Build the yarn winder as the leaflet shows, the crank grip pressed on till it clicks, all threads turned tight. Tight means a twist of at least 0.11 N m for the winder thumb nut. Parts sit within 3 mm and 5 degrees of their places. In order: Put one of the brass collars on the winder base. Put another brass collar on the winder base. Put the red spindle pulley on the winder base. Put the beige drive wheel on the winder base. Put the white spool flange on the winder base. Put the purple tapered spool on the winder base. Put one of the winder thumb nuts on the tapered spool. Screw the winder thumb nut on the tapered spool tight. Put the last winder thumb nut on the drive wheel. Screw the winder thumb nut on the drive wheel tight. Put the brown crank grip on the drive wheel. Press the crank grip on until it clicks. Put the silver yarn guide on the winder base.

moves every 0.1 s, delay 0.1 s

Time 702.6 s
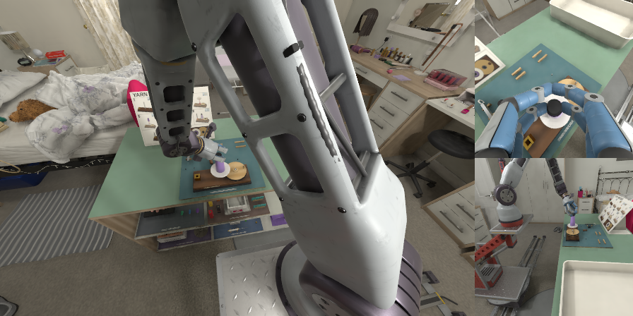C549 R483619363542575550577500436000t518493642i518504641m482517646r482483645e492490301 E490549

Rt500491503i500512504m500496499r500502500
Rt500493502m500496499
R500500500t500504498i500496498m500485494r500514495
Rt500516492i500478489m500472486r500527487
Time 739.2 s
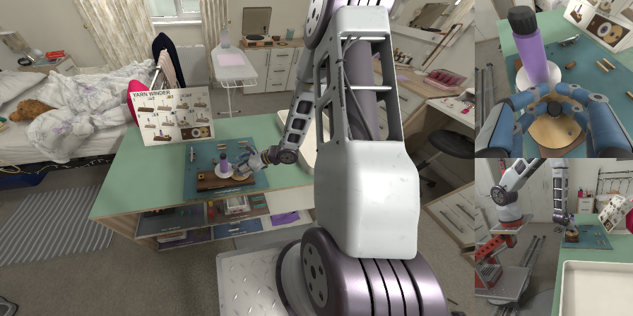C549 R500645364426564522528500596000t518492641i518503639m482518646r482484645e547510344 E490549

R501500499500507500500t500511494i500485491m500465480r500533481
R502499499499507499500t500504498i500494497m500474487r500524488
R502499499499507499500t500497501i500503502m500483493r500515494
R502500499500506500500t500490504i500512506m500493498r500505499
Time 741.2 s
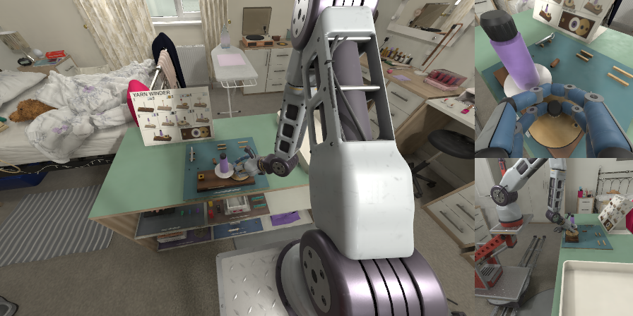C549 R501645364437564544557500582000t518492641i518502639m482518646r482484645e540510344 E490549

R500500499499506500500t500497501i500503502m500482493r500515494
R500499499500504500500t500491503i500512505m500492497r500505498
Rt500489504i500516506m500496499r500501500
Rt500496502i500506503m500489496r500508498
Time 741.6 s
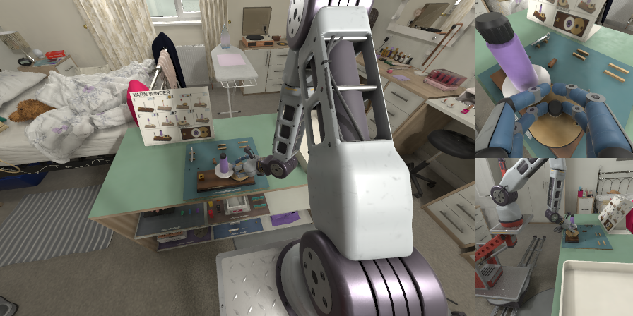C549 R501645364439564547562500579006t518486643i518508642m482520647r482484645e538510344 E490549

R500500500t500512495i500485493m500473488r500523490
Rt500524488i500468481m500461477r500536480
Rm500460476r500536479
Rt500511494i500485491m500464480r500532482
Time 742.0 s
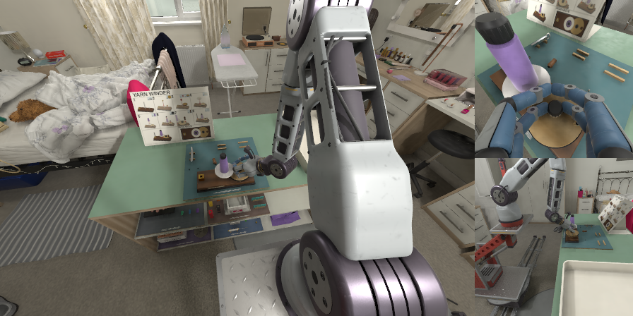C549 R501645364439564547562500579000t518492641i518502639m482519646r482485645e538510344 E490549

Rt500504498i500494497m500473487r500524489
Rt500497501i500503502m500482493r500515494
Rt500490503i500512505m500492497r500505498
Rt500488504i500516506m500496499r500501500
Rt500496501i500506502m500489496r500507497
Rt500512495i500485492m500474488r500523489
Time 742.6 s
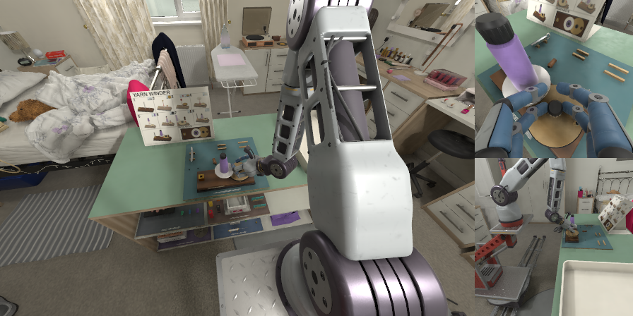C549 R501645364439564547562500579016t518481644i518514644m482520647r482483645e538510344 E490549

Rt500524488i500468481m500461477r500536479
Rt500521490m500461477r500536479
Rt500511495i500485492m500464480r500532482
Rt500504498i500494498m500473487r500524489
Rt500497501i500503502m500482493r500515494
Rt500490504i500512505m500492498r500505499
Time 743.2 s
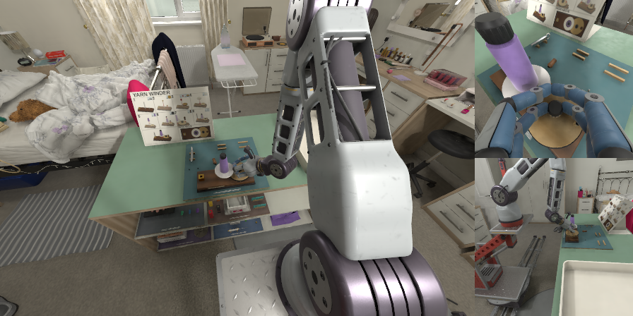C549 R501645364439564547562500579000t518492641i518502639m482519646r482485645e538510344 E490549

Rt500489504i500516506m500496499r500501500
Rt500496502i500506503m500489497r500507498
Rt500512495i500485492m500474488r500523489
Rt500524488i500468481m500461477r500536479
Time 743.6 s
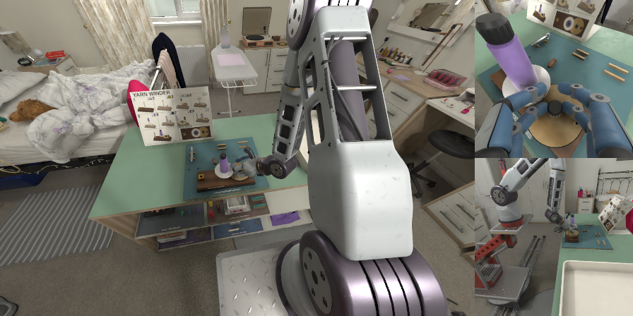C549 R501645364440564547562500579017t518481645i518515645m482520647r482483646e538510344 E490549

Rt500521489m500461477r500536479
Rt500511494i500485491m500465480r500532482
R500500499500503500500t500504498i500494498m500473487r500524489
R500500499500509500500t500497501i500503502m500482493r500515494
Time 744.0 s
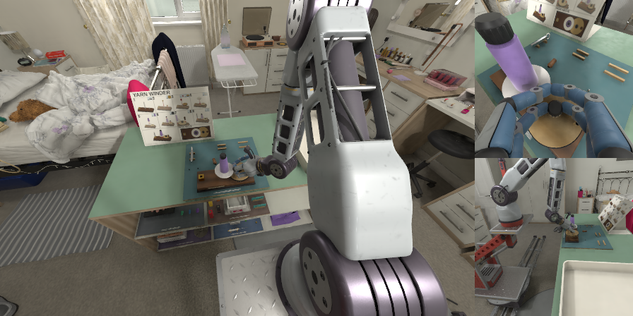C549 R501645364440564548562500578000t518492641i518502638m482518646r482485645e537510344 E490549

R500500499500511500500t500491504i500512506m500492498r500505499
R500500500500507500500t500489504i500516506m500496499r500501500
R500500500t500495502i500508503m500490497r500505499
Rt500511495i500486493m500475488r500521491
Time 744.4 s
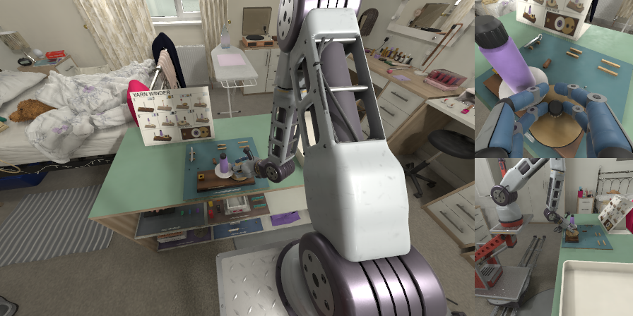C549 R501645364445564554570500571016t518482645i518514644m482520647r482484645e534511344 E490549

Rt500523488i500469482m500462478r500534480
R500500500500503500500t500521489i500471482m500460476r500536479
R500500499500507500500t500511494i500484490m500463479r500533481
R501500499500508500500t500505498i500493497m500472487r500524489
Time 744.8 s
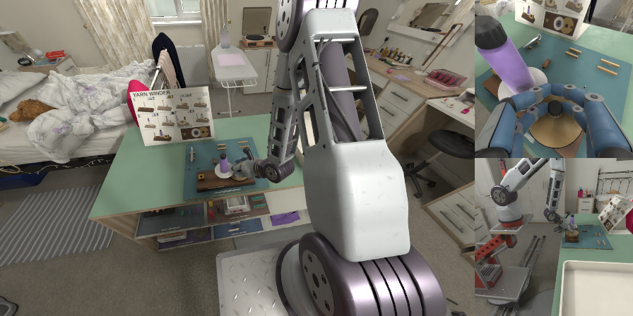C549 R501645365447564556573500569000t518492641i518502639m482519646r482485644e531511344 E490549

R501499499500505500500t500498501i500502501m500480492r500515494
Rt500491503i500512505m500490497r500505499
R500500500t500488504i500516506m500496498r500500501
Rt500495502i500508503m500490496r500505498
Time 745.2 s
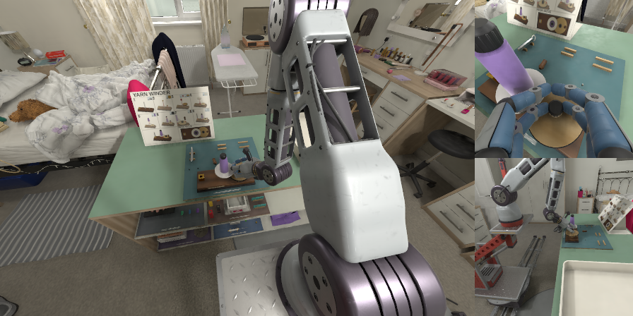C549 R501645364450564559576500565001t518488642i518505640m482520647r482485645e530511344 E490549

Rt500486503i500512504m500509500r500492499
Rt500489502i500515502m500511500r500493498
Rt500491501m500511500r500493498
Rt500498500i500508500m500505500r500492498
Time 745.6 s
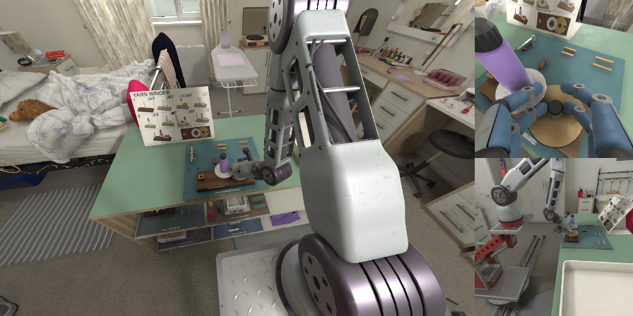C549 R501645364450564559576500565032t518473646i518521646m482525647r482480644e529511344 E490549

Rm500499500r500489500
Rm500496500r500485502
Rt500501500r500486502
R499500501500501500500i500499500r500488502
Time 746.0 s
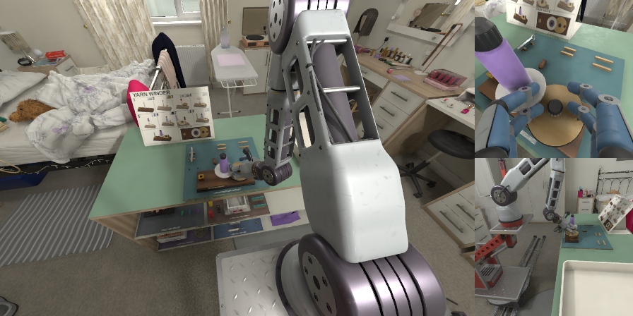C549 R501645364450564559576500565042t518471646i518529646m482529647r482474642e530511344 E490549

Rr500491502
Rr500496502
R498499501r500501502
Rr500504502
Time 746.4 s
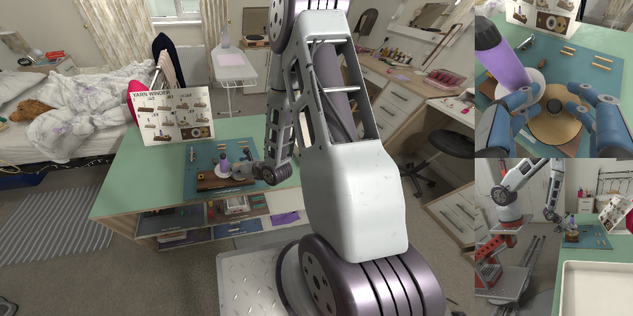C549 R502645364451564559576500564040t518472646i518528646m482527647r482472643e530511344 E490549

Rr500505502
R499500501500498500500t500502500i500498500m500497500r500496503
R499500501500492500500t500504500i500496500r500498502
R499500501500486501500t500504501m500497500r500501502
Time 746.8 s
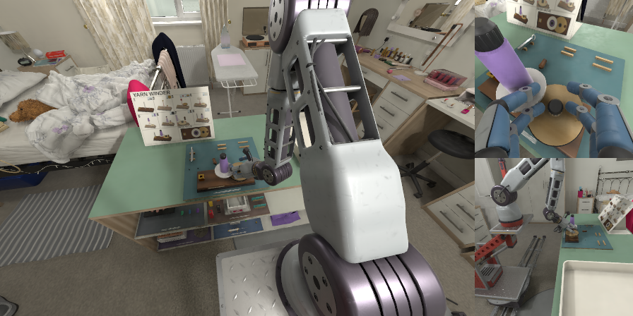C549 R501645364450564558576499565039t518472646i518528646m482526647r482476645e530511344 E490549

R500500501500483500500t500501500i500498500m500497499r500501501
R501501501499483500500t500508498i500489497m500487496r500512497
R501500501499483500500t500515495i500479494m500479493r500521493
R501500500500482500500t500500501i500501501m500503501r500498501
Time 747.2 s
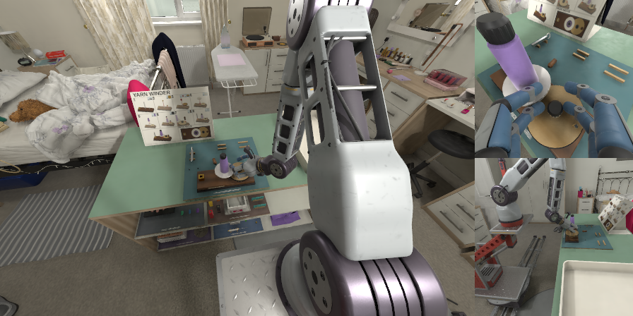C549 R501645364438564545559500581030t518477646i518523646m482521646r482478646e539510344 E490549

R500500499500482500500t500494502i500507503
R500500500500482500500m500506502r500493502
R500500501500482500500r500497501
R500500500499483500500i500502500m500501500r500499500
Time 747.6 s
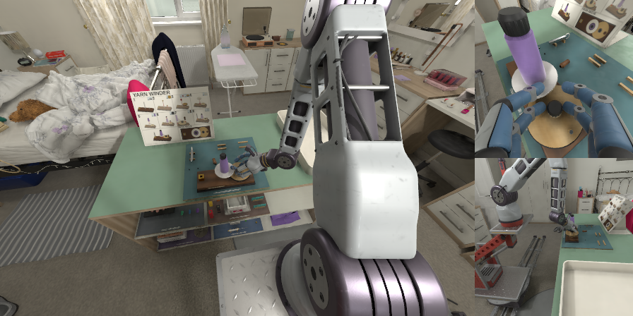C549 R501645364427564525532499595028t518477647i518522647m482524647r482477647e546510344 E490549

R500500500499483500500m500499500
R500501500500482500500
R500501501500482500500r500501500
R500500500500483500500
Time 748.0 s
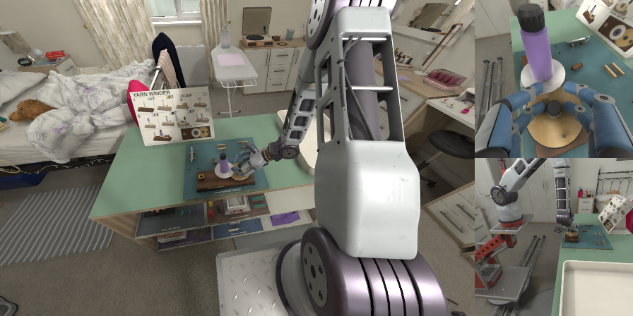C549 R501645363423564505507500600030t518477647i518523646m482523647r482476647e548511345 E490549

R500500500500483500500
R500500500500485500500
R500500500500491500500
R500500500
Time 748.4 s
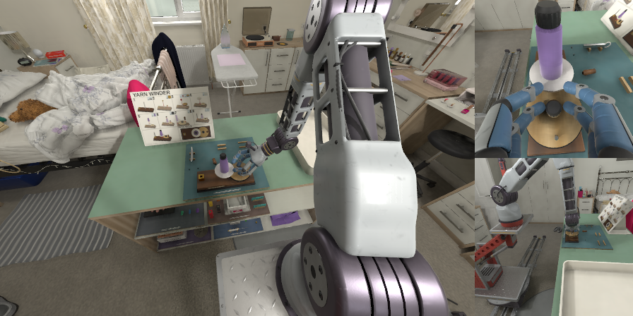C549 R501645363424564489485500599030t518477647i518523646m482523647r482477647e547513346 E490549

hold
hold
R500499500500501500500t500501500m500498500r500501500
R500499499500502500500t500504500i500496500m500495500r500505500
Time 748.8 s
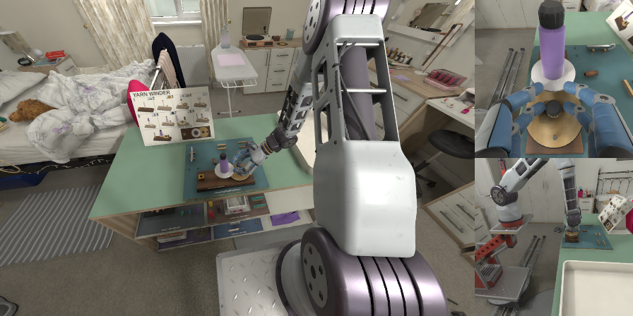C549 R501645363424564487483500599030t518477647i518523646m482523647r482477647e547513346 E490549

R500499499500502500500t500508500i500493500m500494500r500506500
R500500500500502500500t500505500i500495500m500494500r500506500
R500500500500502500500t500505500i500495500m500499500r500506500
R500500500500503500500t500504500i500495500m500499499r500501499
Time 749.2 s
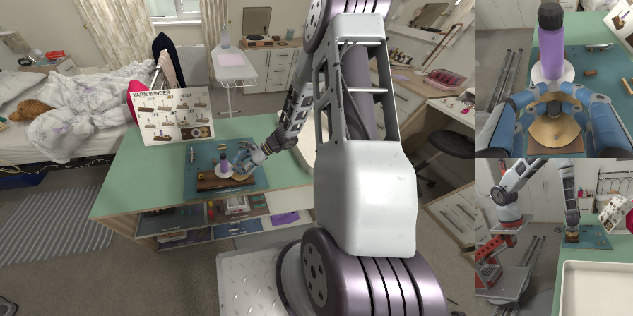C549 R501645363424564489486500599018t518483647i518518646m482519648r482481647e547513346 E490549

R500500500500503500500t500506498i500492497m500489496r500511496
R500500500500502500500t500512494i500482491m500477490r500522490
R500500500500502500500t500516491i500476487m500469485r500530485
R500500500500502500500t500511494i500483492m500471487r500527487
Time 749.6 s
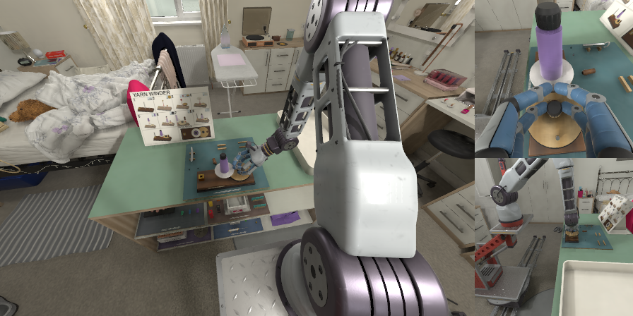C549 R501645363424564493490500600000t518493643i518505641m482518647r482483646e548512346 E490549

R500500500500502500500t500505498i500492497m500476490r500523490
R500500500500503500500t500498501i500502501m500486495r500513495
R501500500500503500500t500493502i500510503m500494498r500505498
R501500500500502500500
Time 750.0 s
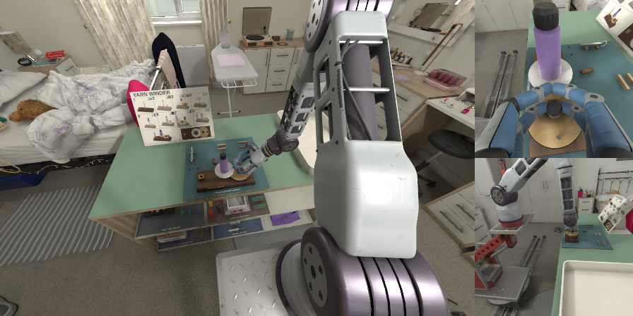C549 R501645363423564495494500600000t518491644i518507643m482518647r482483646e548512345 E490549

R500500500500502500500t500498500i500503501m500489496r500510497
R500500500500503500500t500509497i500488495m500478491r500521492
R500500500500503500500t500518491i500474486m500466482r500533483
Rt500521488i500471482m500459475r500539476
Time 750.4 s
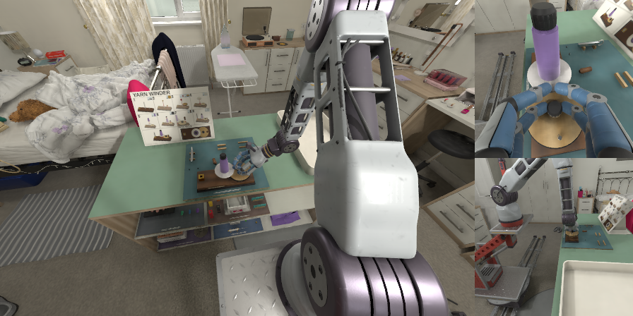C549 R501645363423564498497500600000t518493643i518504641m482518647r482483646e548512345 E490549

R500500500500502500500t500514492i500481488m500463479r500535480
R500500500500503500500t500507497i500490495m500472487r500527488
R501499500500504500500t500499500i500499500m500481493r500517494
R501499500500505500500t500493502i500510504m500492497r500507498
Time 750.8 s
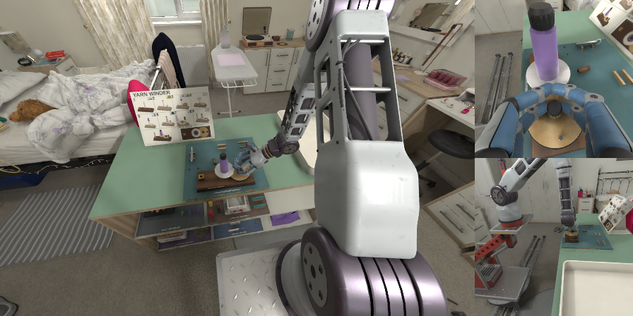C549 R501645363423564501501500600000t518492643i518504641m482518647r482484646e548511345 E490549

R500500501500505500500t500492502i500512504m500493498r500505499
R500500501500505500500t500494502i500510503
R500500500500506500500t500506498i500493497m500481492r500518493
R500500500500506500500t500518492i500476487m500468483r500532484
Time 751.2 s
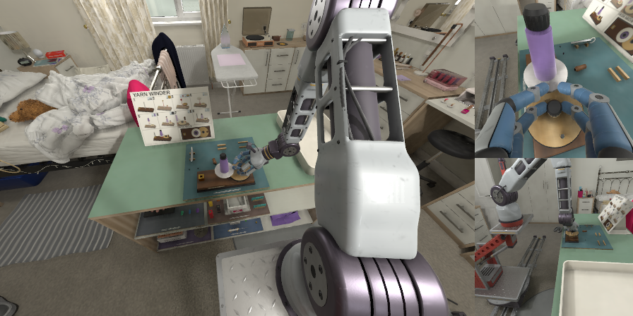C549 R501645363423564507509500600010t518487644i518513644m482518647r482483646e548511345 E490549

R499500500500509500500t500524487i500467480m500458474r500540476
R500500500500513500500t500516490i500477485m500459475r500539477
R500500500500499500500t500509494i500486492m500467482r500532484
Rt500503498i500495498m500476489r500523491
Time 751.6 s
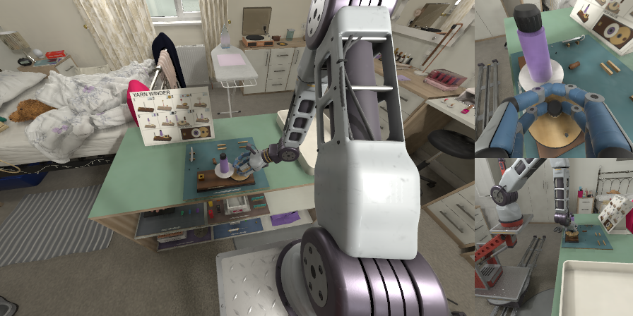C549 R501645363424564513516500599000t518494642i518504640m482518647r482484645e548510344 E490549

Rt500496501i500504502m500485494r500513496
Rt500491503i500513505m500494498r500505499
hold
Rt500485503i500505503m500505500r500494500
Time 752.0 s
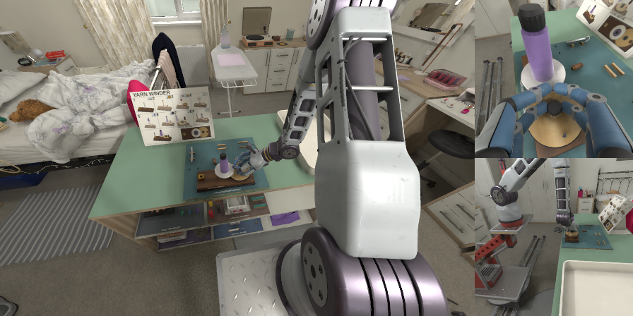C549 R501645363424564510514500599007t518487644i518511644m482518647r482483647e548510344 E490549

Rt500486502i500515502m500510499r500491499
hold
Rt500496501i500511501m500507500r500492500
Rm500501500r500497500
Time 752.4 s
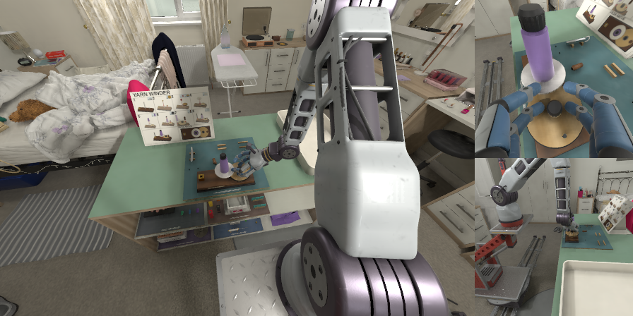C549 R501645363424564510514500599038t518472646i518526646m482528646r482474646e548511344 E490549

Rt500501500r500500501
Rt500501500m500498500
hold
Rt500501500i500499500
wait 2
R500486500505498497500t500497500i500503500m500503500r500497500
R499471500512496492500t500493500i500507500m500507500r500493500
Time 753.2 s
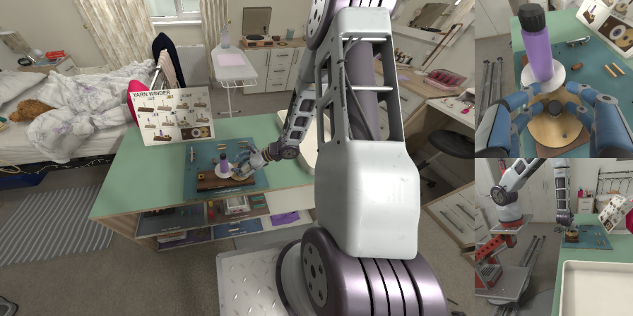C549 R501645363424564511514500599036t518474646i518526646m482526646r482474647e548511344 E490549

R498461501519492486500t500490500i500510500m500510500r500490500
R498460502524488481500
R498460502527486479500
R498463503526485478500
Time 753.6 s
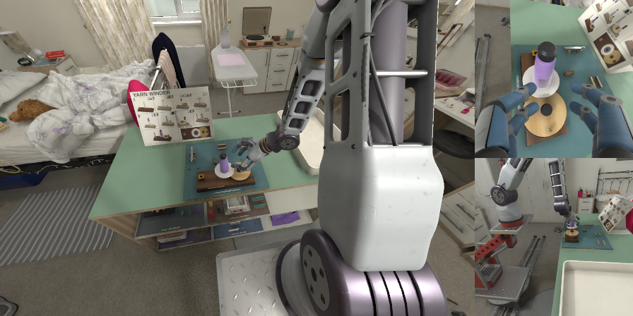C549 R501628364438575523496468595055t518464646i518535646m482535647r482465647e540488323 E490549

R497465504525484476500
R496465506524483475500
R494464508522481474500
R491465511520480474500
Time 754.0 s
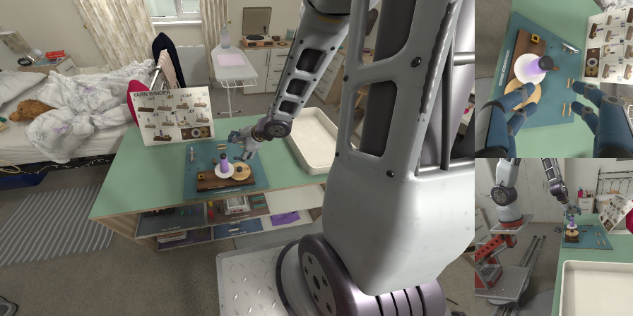C549 R500615366455581537463446575057t518463646i518536646m482536646r482464647e535477306 E490549

R486472512515482476500
R482481512510483478500
R481487512507484480500
R481497510503484481500
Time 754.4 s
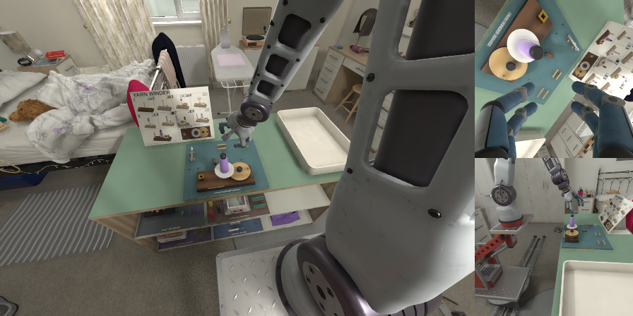C549 R494602372475585547423453544057t518463646i518536646m482536646r482464647e530472292 E490549

R481506508499485483500
R481510507496486484500
R481513506493484482500
R478519507490480481500
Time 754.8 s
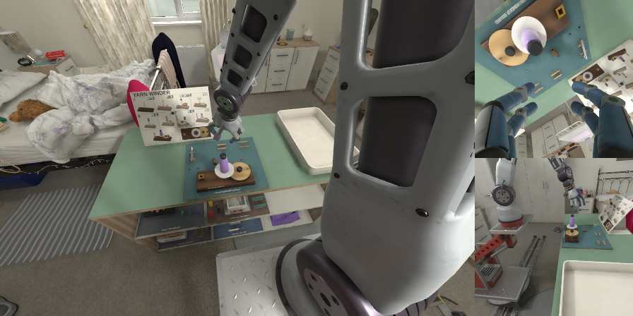C549 R487604375486590542408473528057t518463646i518536646m482536646r482464647e524474296 E490549

R477525509487478481500
R476529509483477484500
R477533509480477488500
R480538510477478493500
